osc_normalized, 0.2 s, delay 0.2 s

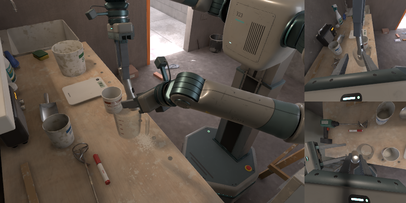R 696 -40 1185, 12 31 -94, -9 -94 -32, 29. L 706 37 1130, 19 -78 -60, -98 -21 -3, 55. Camera 934 521 1584, -40 -64 -65, -85 53 1

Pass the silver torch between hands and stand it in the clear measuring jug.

[0.000, -0.021, -0.033, -0.164, -0.051, 0.034, 1.00, 0.182, 0.099, -0.216, 0.160, -0.026, -0.043, 0.14]
